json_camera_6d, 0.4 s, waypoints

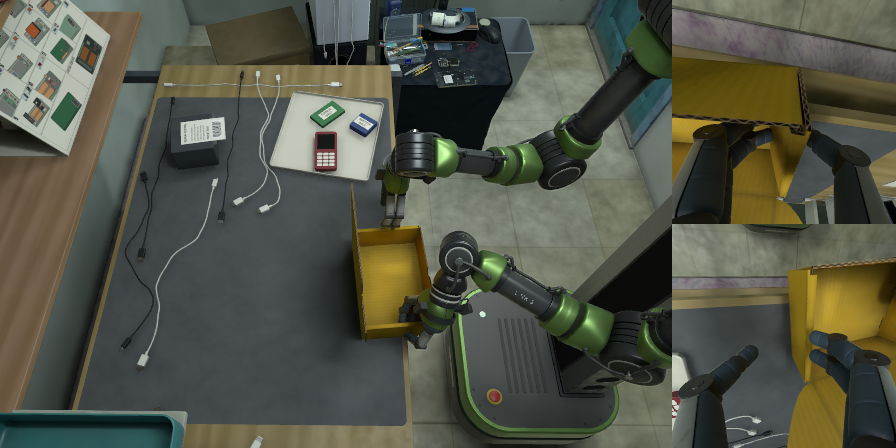R 118 -28 1178, -11 69 71, 9 72 -69, 56, tips 0 -37 146, 12 36 147, -12 36 147. L 157 224 1096, -35 48 81, 5 87 -49, 18, tips 0 17 144, 12 -20 145, -12 -17 144. Base. Camera 1890, -1 -51 -86
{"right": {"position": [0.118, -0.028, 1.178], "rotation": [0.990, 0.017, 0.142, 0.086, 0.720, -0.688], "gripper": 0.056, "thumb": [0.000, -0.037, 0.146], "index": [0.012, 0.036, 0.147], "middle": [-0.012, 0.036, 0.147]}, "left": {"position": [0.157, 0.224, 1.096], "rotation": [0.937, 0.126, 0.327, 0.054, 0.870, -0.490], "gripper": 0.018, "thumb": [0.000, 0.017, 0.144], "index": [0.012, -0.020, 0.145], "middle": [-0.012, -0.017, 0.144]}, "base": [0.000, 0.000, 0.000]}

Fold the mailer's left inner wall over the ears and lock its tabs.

{"right": {"position": [0.117, -0.024, 1.184], "rotation": [0.992, 0.014, 0.128, 0.077, 0.733, -0.675], "gripper": 0.056, "thumb": [0.000, -0.038, 0.146], "index": [0.012, 0.036, 0.147], "middle": [-0.012, 0.036, 0.146]}, "left": {"position": [0.157, 0.233, 1.100], "rotation": [0.941, 0.125, 0.313, 0.055, 0.859, -0.508], "gripper": 0.004, "thumb": [0.000, -0.005, 0.134], "index": [0.012, -0.005, 0.141], "middle": [-0.012, 0.000, 0.139]}, "base": [0.000, 0.000, 0.001]}
